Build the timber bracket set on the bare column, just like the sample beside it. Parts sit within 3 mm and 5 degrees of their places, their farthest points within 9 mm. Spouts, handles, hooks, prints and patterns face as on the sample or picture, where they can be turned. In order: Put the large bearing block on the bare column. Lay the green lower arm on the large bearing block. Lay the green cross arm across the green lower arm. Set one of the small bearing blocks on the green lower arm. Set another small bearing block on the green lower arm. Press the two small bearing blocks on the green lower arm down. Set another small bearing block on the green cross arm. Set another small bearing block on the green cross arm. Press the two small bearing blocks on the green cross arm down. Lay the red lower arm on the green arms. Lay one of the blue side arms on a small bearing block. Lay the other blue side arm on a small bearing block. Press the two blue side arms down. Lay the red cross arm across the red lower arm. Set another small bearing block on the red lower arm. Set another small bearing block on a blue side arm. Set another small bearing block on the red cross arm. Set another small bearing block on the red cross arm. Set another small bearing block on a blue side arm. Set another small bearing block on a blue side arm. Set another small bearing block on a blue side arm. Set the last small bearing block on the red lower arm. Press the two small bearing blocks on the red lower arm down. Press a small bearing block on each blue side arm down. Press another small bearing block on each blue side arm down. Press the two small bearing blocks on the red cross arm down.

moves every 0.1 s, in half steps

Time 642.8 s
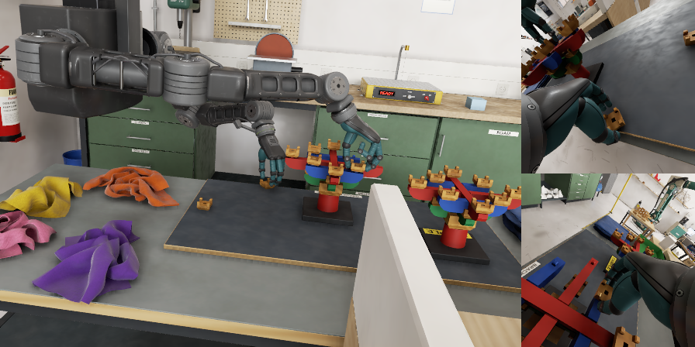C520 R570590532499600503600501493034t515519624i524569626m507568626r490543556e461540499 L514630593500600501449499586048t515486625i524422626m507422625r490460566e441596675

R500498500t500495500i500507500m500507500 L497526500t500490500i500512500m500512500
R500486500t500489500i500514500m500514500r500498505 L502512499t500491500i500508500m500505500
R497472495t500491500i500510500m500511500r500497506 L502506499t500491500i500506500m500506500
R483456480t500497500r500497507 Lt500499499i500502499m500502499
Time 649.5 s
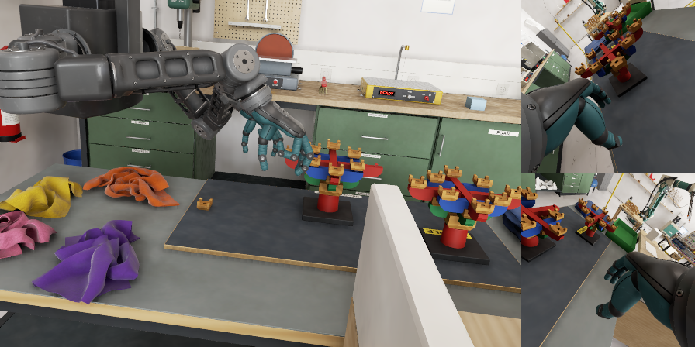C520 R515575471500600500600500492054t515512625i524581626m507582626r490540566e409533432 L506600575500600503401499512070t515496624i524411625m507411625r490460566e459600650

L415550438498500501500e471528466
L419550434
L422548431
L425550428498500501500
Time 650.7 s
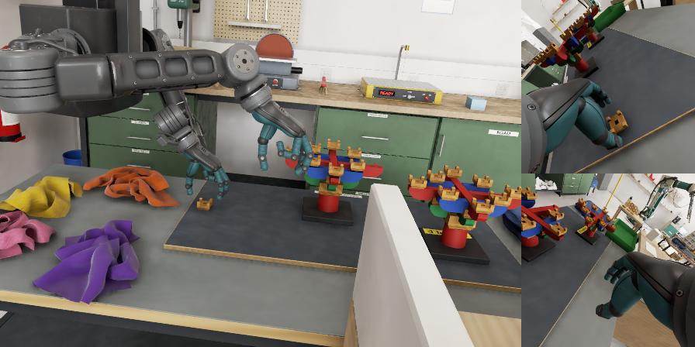C520 R515575471500600500600500492054t515512625i524581626m507582626r490540566e409533432 L469625544500600502401499512070t515496624i524411625m507411625r490460566e446611630

hold
L502520499t500494500i500507500m500506500
L503540500t500487500i500513500m500512500
L501542502i500513500m500512500
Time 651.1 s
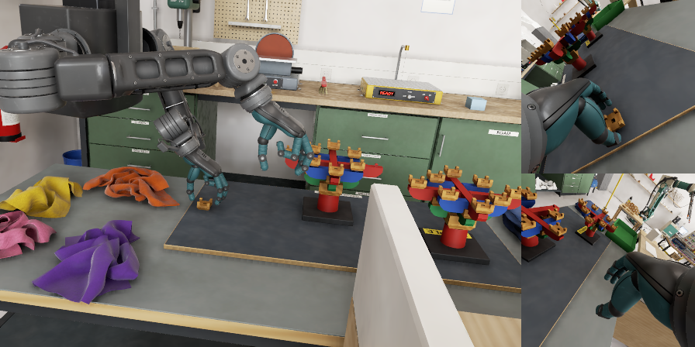C520 R515575471500600500600500492054t515512625i524581626m507582626r490540566e409533432 L469630544499600502401499512053t515488624i524420625m507419625r490460566e445611632

L500528500t500489500i500512500m500512500
L499514498t500490500i500512500m500512500
L500506500t500491500i500505500m500505500
L500502500t500496500i500505500m500505500
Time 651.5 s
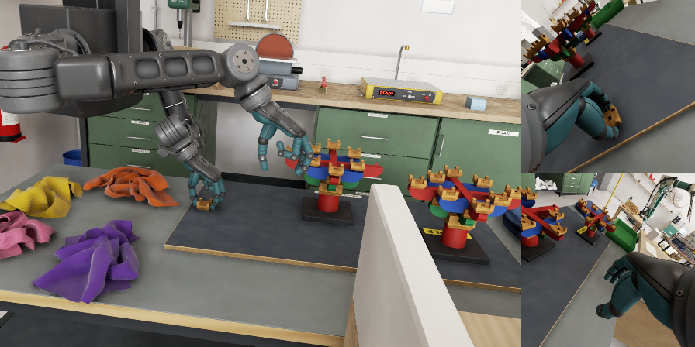C520 R515575471500600500600500492054t515512625i524581626m507582626r490540566e409533432 L469633544499600502401499512033t515478625i524430626m507430626r490460566e443612633

L500500500t500499499i499502499m500501499
L500490500t501495499i499504499m500504499r500500498
L503478498t501490498i499505499m499505498r500500497
L522460487t501489498
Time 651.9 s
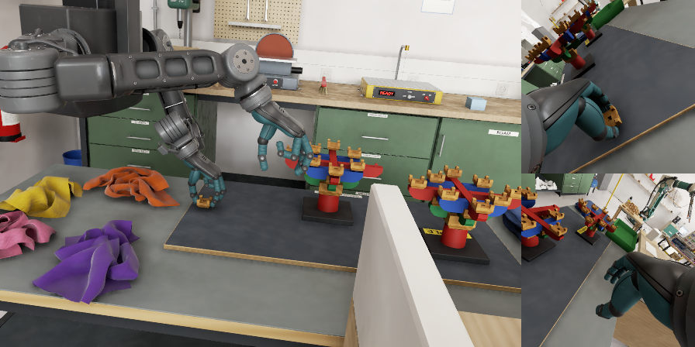C520 R515575471500600500600500492054t515512625i524581626m507582626r490540566e409533432 L469631544499600502401499512032t515479624i524431625m506431625r490460564e444611632

L545446473t501488498i499506499m500505499r500500497
L567438460i499507499m500506499r500500497e545482446
L577440453e551474440
L585442450r500500497e551470437
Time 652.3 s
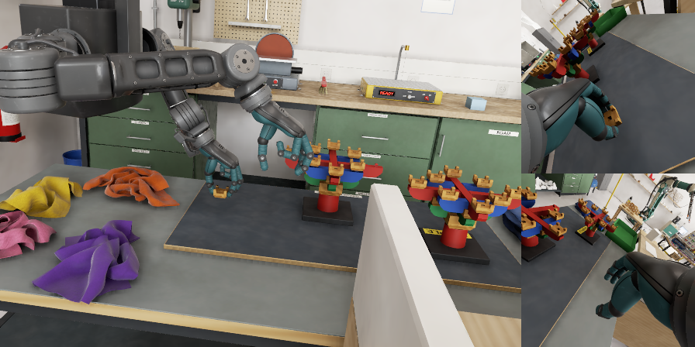C520 R515574471500600500600500492054t515512625i524581626m507582626r490540566e409533432 L483618536499600502401499512031t515478624i523432626m506432625r490460560e452608622

L586444449e547466438
L586444449497500500500e546462440
L586444449m500505498r500499498
L587444453
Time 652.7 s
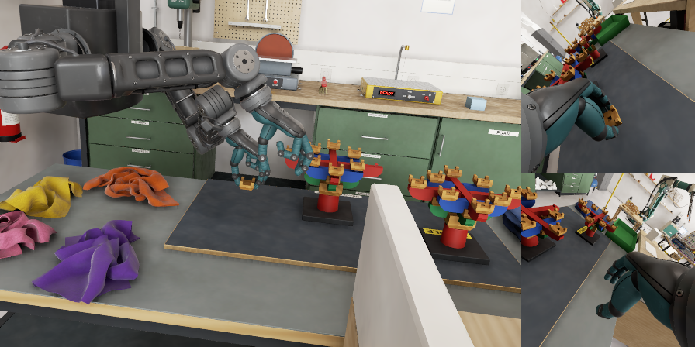C520 R515575471500600500600500492054t515512625i524581626m507582626r490540566e409533432 L499609527499600501401499512031t515478624i523432626m506432625r490459558e461600610

L588444458e555440456
L591444465t500488497r500499499e564432469
L595442475e568424482
L594442485500502500500e570414492
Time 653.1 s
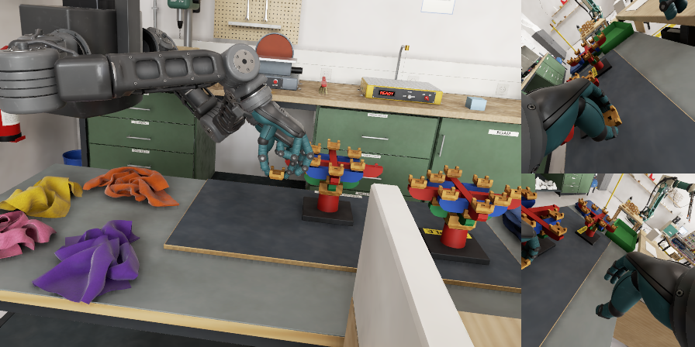C520 R515575471500600500600500492054t515512625i524581626m507582626r490540566e409533432 L520596520499600501401499511031t515478624i523432626m506432625r490458557e473587602

L595440492t500489498i500506498r500499499e572402505
L597440502e562408508
L597438510e543426502
L594442519e529442499
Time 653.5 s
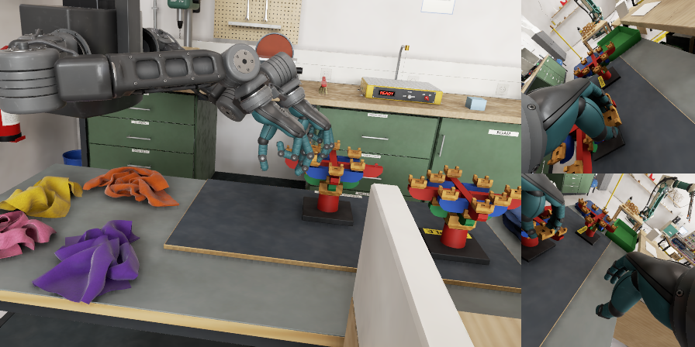C520 R515575471500600500600500492054t515512625i524581626m507582626r490540566e409533432 L539584521498600501401498512031t514479624i524432625m506432625r490457556e485569603

L593442527e523446501
L591444539
L590444544
L588446548
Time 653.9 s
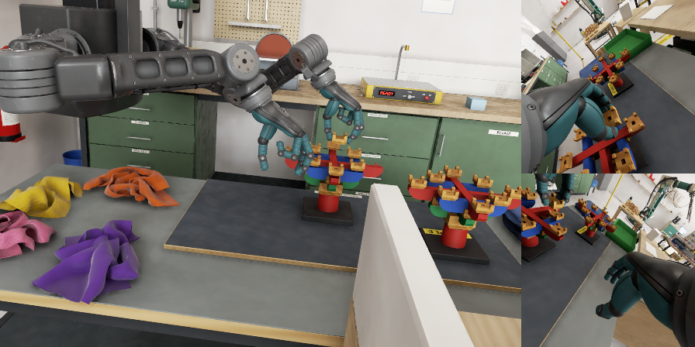C520 R515575471500600500600500492054t515512625i524581626m507582626r490540566e409533432 L555574527498600501401498512031t514479624i524432625m506432625r490457556e489559603

L587448551t502488498
L590460554
L594476556
L589512553
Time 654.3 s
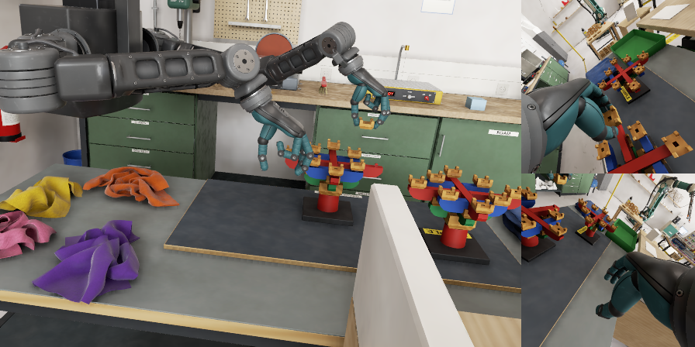C520 R515575471500600500600500492054t515512625i524581626m507582626r490540566e409533432 L576565540498600501401498512031t515478624i524432625m506432625r490457556e492548604

L576548545
L555584532
L534598520
L517592510
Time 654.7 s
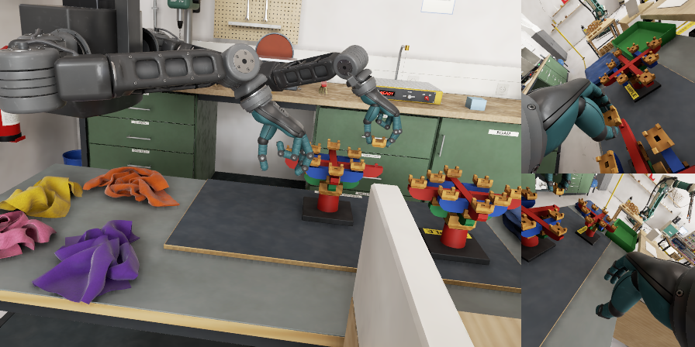C520 R515575471500600500600500492054t515512625i524581626m507582626r490540566e409533432 L585582546498600501401498512031t515478624i524432625m506432625r490457556e492549604

L507570503
L503542500
L502522499
L500508500
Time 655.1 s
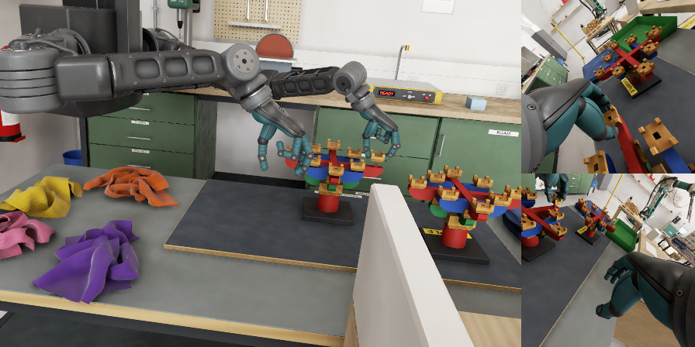C520 R515575471500600500600500492054t515512625i524581626m507582626r490540566e409533432 L586589546499600501401498512031t515478624i524432625m506432625r490457556e491553604

hold
hold
hold
L502504499500498503500
L503508500
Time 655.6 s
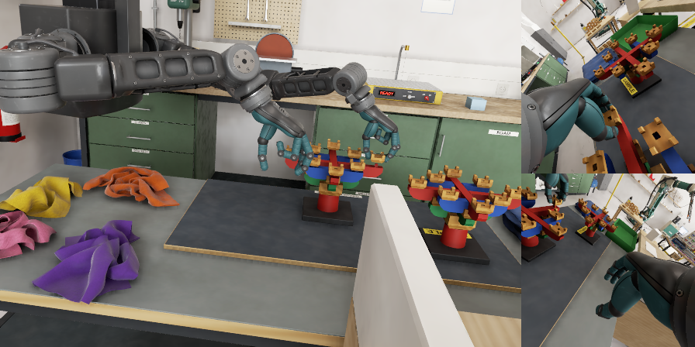C520 R515575471500600500600500492054t515512625i524581626m507582626r490540566e409533432 L586590546498600501401497511031t515478624i524432625m506432625r490457556e491553604

L502510499
L500512500500498500500
L500514500
L498512501501500502500
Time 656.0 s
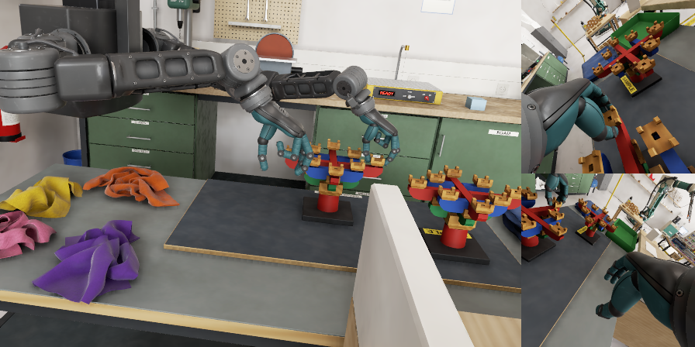C520 R515575471500600500600500492054t515512625i524581626m507582626r490540566e409533432 L586592546497600501401497510031t515478624i524432625m506432625r490457556e491554603

hold
L498504501
hold
hold
R500494517m500499500 L498502501t501492499i499505499m500504499
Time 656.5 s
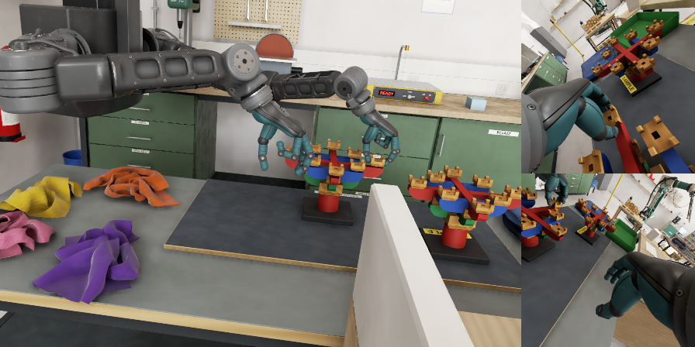C520 R515575471500600500600500492054t515512625i524581626m507582626r490540566e409533432 L586593546497600501401497511031t515478624i524432625m506431625r490457556e491553603

R502490538t500505499i500498499m500497499 L500500500t500497500i500502500m500501500
R505492573501500502500t500503500i500497500m500497500 Lt500501500i500499500m500499500
R509500599500502503500t500504500i500498500m500498500 L500500500t500503500i500497500m500497500
R510506615500502503500t500499500 L501496502t500505500i500495500m500495500
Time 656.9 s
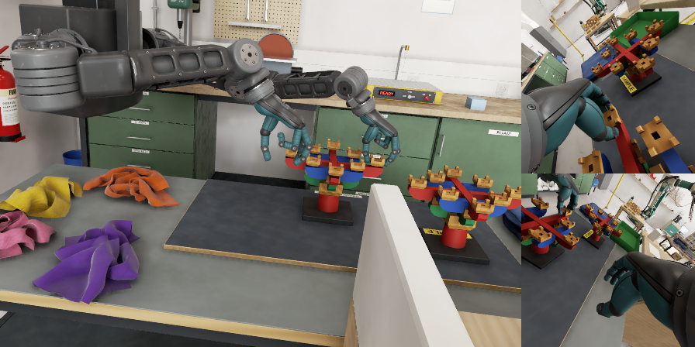C520 R516573486499600500600501491048t515516624i524579626m507579625r490540566e416533435 L586593546497600501401497511036t515481624i524430625m507429625r490457556e491553602

R508510619501502504500t500499500i500499500 L501488502t500507500i500491500m500491500r500502504
R507512617t500499500e571492545 L500476500t500504500i500493500m500493500r500501505
R510512618501502504500e574490553 L497470500500500503500t500501500r500501506
R510512618 L493464500r500501506
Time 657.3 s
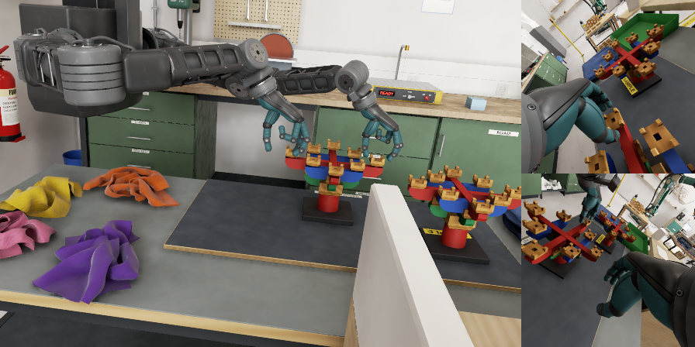C520 R518576507496600500599504490049t515515624i524578626m507579625r490540566e430531444 L586589547496600501401496511048t515485624i524422625m507422625r490458561e491551602

R510512618500502503500 L488462501501500504500r500501505
R509514616500502503500 L475466503501502504500
R509514616501502504500 L465476505502502506500
R509516616 L467496506502500506500e504518527
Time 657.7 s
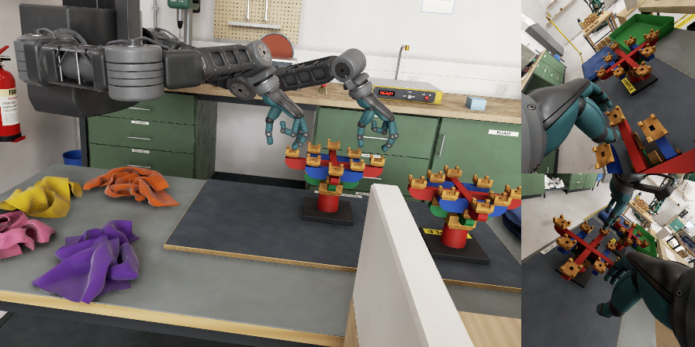C520 R519579534493600500599507489049t515515624i524578626m507579625r490540566e445531458 L581582547493600502401492511048t515485624i524422625m507421625r490459565e492552605

R508516615501502502500 L478506503501500504500
R508516595500502503500 L490514503501500504500
R506516571 L494516499
R503522539 L499524498
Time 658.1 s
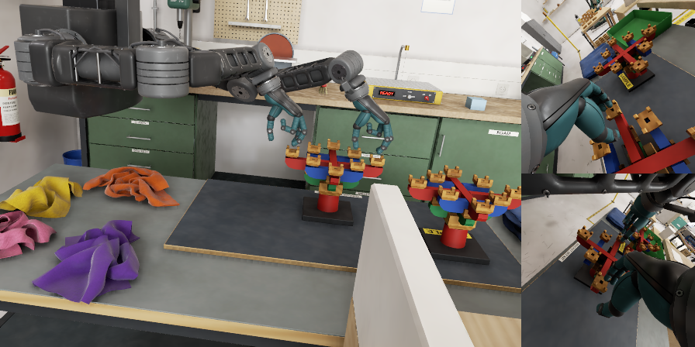C520 R520581550492600500599508488049t515515624i524578626m507579625r490540566e454532473 L579584548490600502401490511048t515485624i524422625m507421625r490459565e492554607

R499530520 L499530498
R499530506501500502500 L498530501
R498526501 L497526502500500503500
R499518498501500502500 L498520504
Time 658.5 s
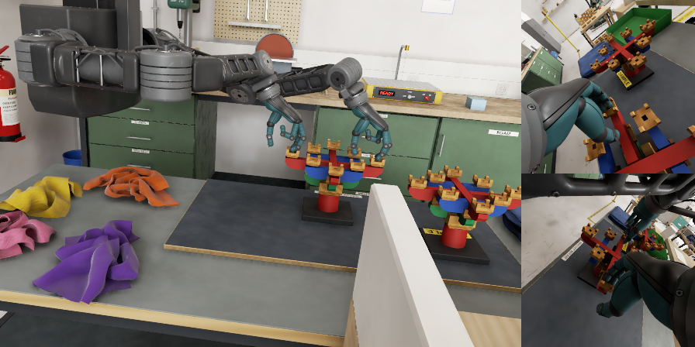C520 R521587553491600501599509488048t515515624i524577626m506578625r490540566e455534475 L579589547490599502401490511048t515485624i524422625m507422625r490459565e491556608

R494520499 L495522503
R492520499501500504500 L493524505502500503500
R492522499499500506500i500502500 L493528505503500505500
R490522497 L492528506503500508500
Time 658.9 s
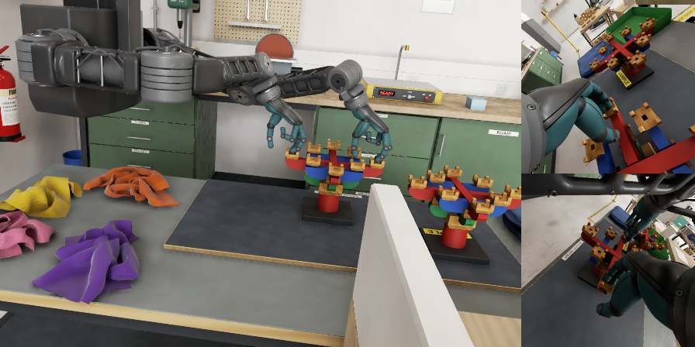C520 R521588553491600501599509488046t515515624i524576625m506576625r490540566e455535475 L579590547490600502401490512046t515485624i524423625m507424625r490459565e491557608

R489524498i500503500 L490528507i499498501
Ri500504500m500503501 Lm499497501
R489522498m500504501 Lm499496501
Ri500505501 L490528507i500497501
R492512499 L493518505503498505500m500495501
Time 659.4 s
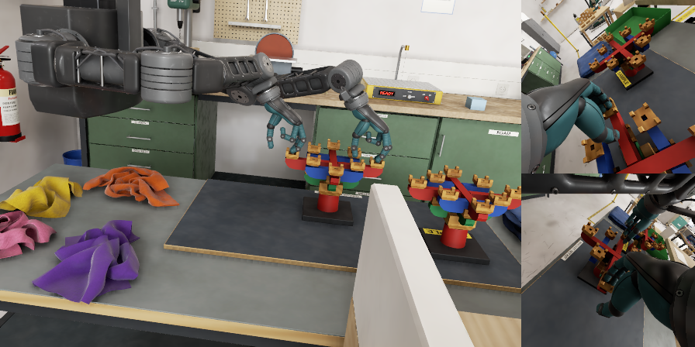C520 R521588553492600501599508488046t515515624i523576624m506577624r490540566e455535475 L579590547490599501401490512046t515485624i523423625m506424625r490459565e491557608

R498498501500500503500i500505502m500505502 L498498501501500502500i500496501
R505478497500500500500i500505502 L495482506i501496501
R512454489500500497500 L488466518500500503500m500496501
R529450468499500496500i500499500m500499500 L473462538501500504500i501500500m500500501
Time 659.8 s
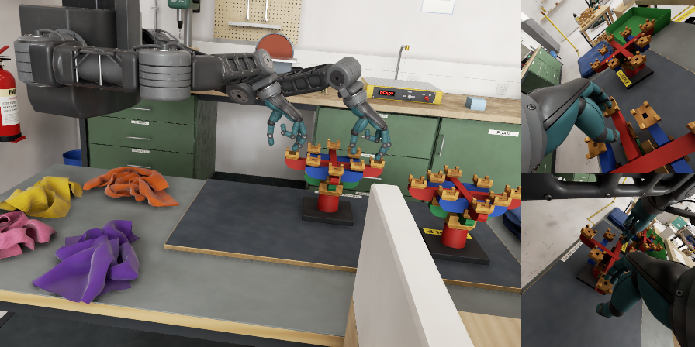C520 R522584552493600501599507488052t515515624i524582626m506581626r490540566e455533475 L577587549490599501401489512050t515485624i524420626m506419626r490459565e492557609

R547472438499500496500i500497499m500498499 L453474562501500504500i500502500m500502500
R550500425499500496500m500497499 L443492572502500506500i500502499
R543512433 L451502559m500502499
R530522456 L469510536501500504500
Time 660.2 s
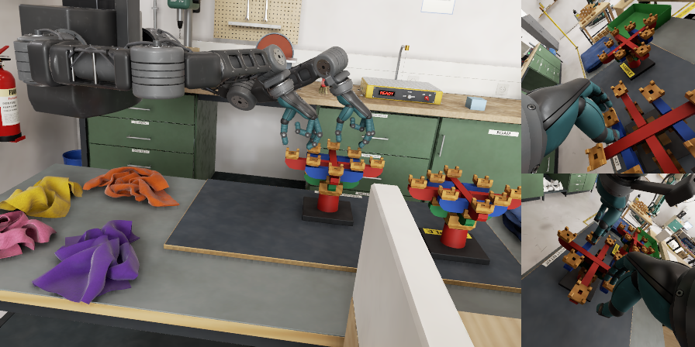C520 R531581540495600500599505488049t515515624i523579625m506579625r490540566e452532470 L568584560487599502402487512048t515485624i524422625m506421626r490459565e491565623

R517530476 L485524520
R504536492 L493532510e495512518
R497534500 L496532505501500502500
R496528501500500503500 L497528502502500503500
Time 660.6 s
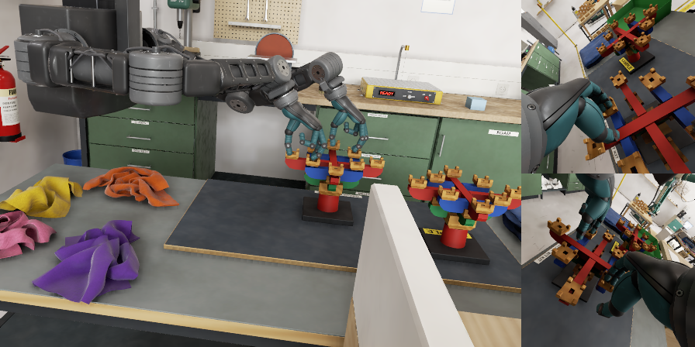C520 R533587537496600500599504488048t515515624i523578625m506578625r490540566e452535469 L566589563486599502402486512048t515485624i524421625m506422625r490459565e490568627

R494528499499500506500 L497530502502500506500
R492526499 L493530505502500506500
Rm500502501 Li499500501
hold
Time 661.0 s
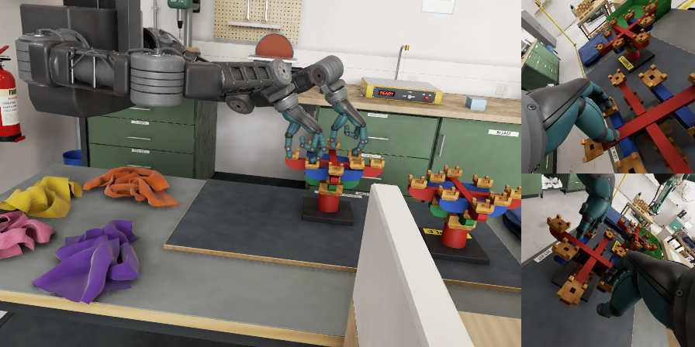C520 R533588536495600500599505488047t515515624i523577625m506576625r490540566e452536468 L566591563485599502402485512047t515485624i524422625m506423625r490459565e489569627

Rm500504501 Lm501499501
Rm500504501
R493516500i501502501 L492518503m501498501
R496504501500500503500m500505501 L497504502502500503500
R502488499501500502500 L498488501500500500500
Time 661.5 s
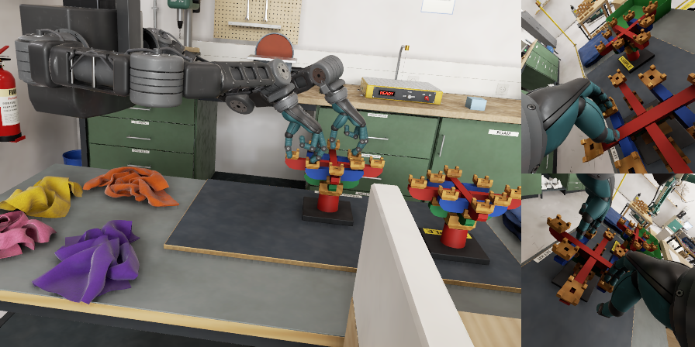C520 R533588536496600500599504488047t515515624i524578625m506577625r490540566e452536468 L566590563485599502402485512048t515485624i524422626m507422625r490459565e490569627

R510466493i501502500m500505501 L493466507
R520450486i500501500 L489448515
R516460488i499500500m500498500 L492458513m499501500
R505484494i499499500m500497499 L495486506500500500500
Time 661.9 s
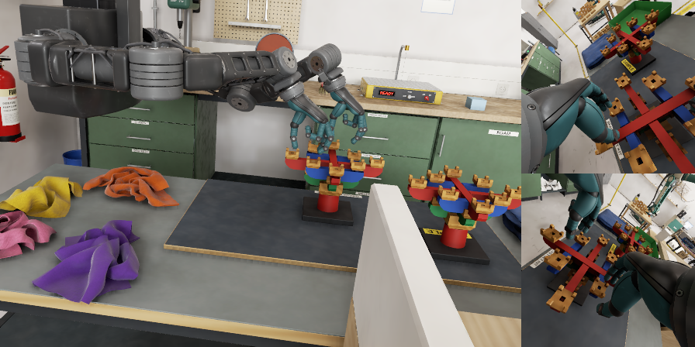C520 R536581534495600501599505488050t515515624i524580626m506581626r490540566e452532469 L565583565486599502402486512048t515485624i523422626m507421626r490459565e490567629

hold
hold
hold
hold
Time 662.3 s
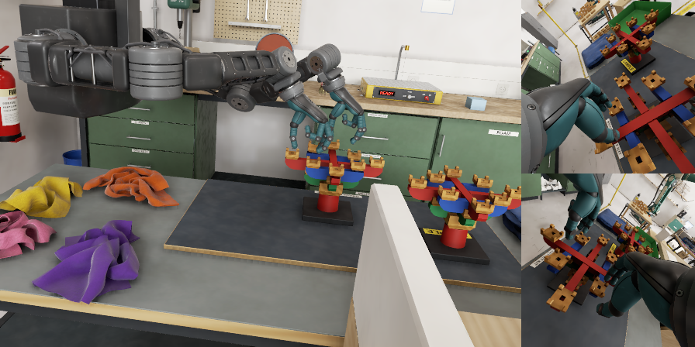C520 R535581534495600501599505488049t515515624i523579626m506579625r490540566e452532469 L564583565486599502402486512048t515485624i523422626m506422626r490459565e490567629

R517492461500500503500 L482490537500500497500
R536484426 L462484574499500496500
R557484418501500504500 L444486584500500493500
R566494444502500506500 L432496560500500493500
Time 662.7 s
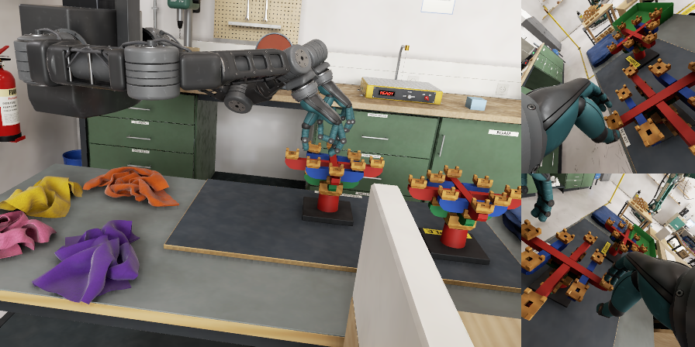C520 R543578522492600501599508488049t515515624i523579626m506579625r490540566e450532467 L556580577490599502401490512048t515485624i523422626m506422626r490459565e487571640

R573500485500500507500 L424500517501500494500
R575502523 L422502479499500496500
R569504556500500503500 L427504446499500496500
R558510564500500503500 L441510437
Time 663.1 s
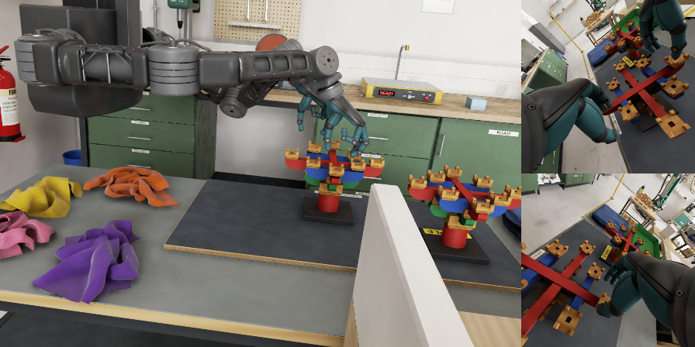C520 R557579527488599501599512488049t515515624i523579626m506579625r490540566e458532482 L542581572494600501401494512048t515485624i523422626m506422626r490459565e483576644

R538524554 L459528448500500497500e497514478
R523536533500500500500 L475544468e491516494
R509538513 L486544488501500502500
R502530503500500500500 L492532496
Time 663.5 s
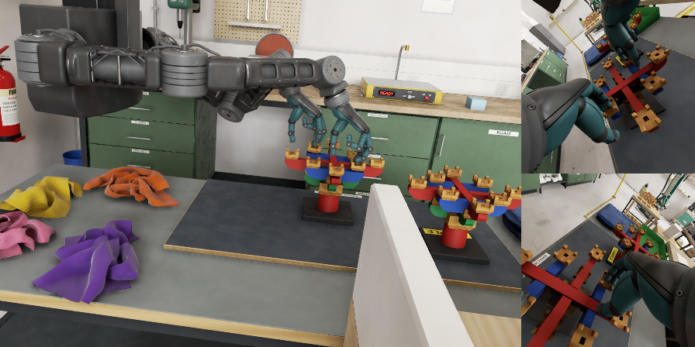C520 R561585534487599501598513488049t515515624i523579626m506579625r490540566e461535496 L537588566494600502401494512048t515485624i523422626m506422626r490459565e482580642

R503522498 L498522501
R503518498 L497520502m500499500
R499522498501502504500 L495522503501500504500i501500500
R493524497499502506500 L493524505502500506500m501499500
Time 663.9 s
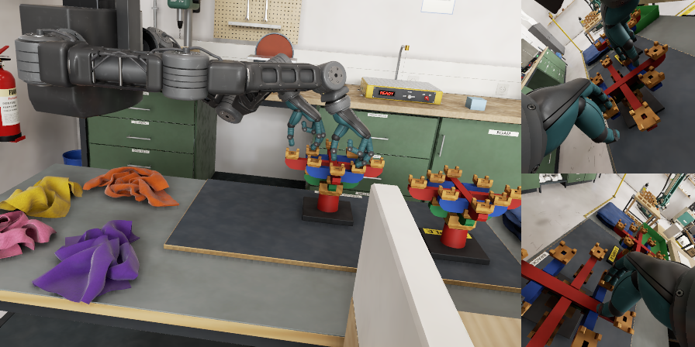C520 R562588533487599502598513488048t515515624i524577625m506578625r490540566e461537497 L537590566494600502401494512047t515485624i523422626m506423625r490459565e481581643

R494520499499500506500 L495522503
R492518499i500502500 Li501499499
Rm500501501 Li500498500m500496501
Ri500503500 Li500498500m500495501
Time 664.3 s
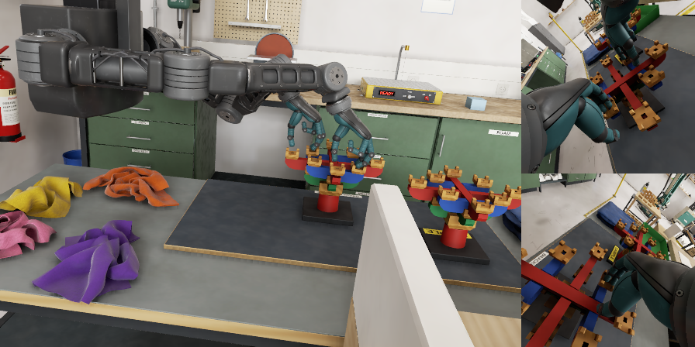C520 R563588533486599501598514488047t515515624i523576625m506577625r490540566e461537498 L537591566494600502401494512046t515485624i523422625m507424625r490459565e480581643

Ri501504500
R493508500500500503500i501504501 L497510502m499494501
R498496501 L500496500501500502500
R496476498500500500500i500504501m500502501 L507476503m499494501
R491454494500500497500 L514454510m500495501
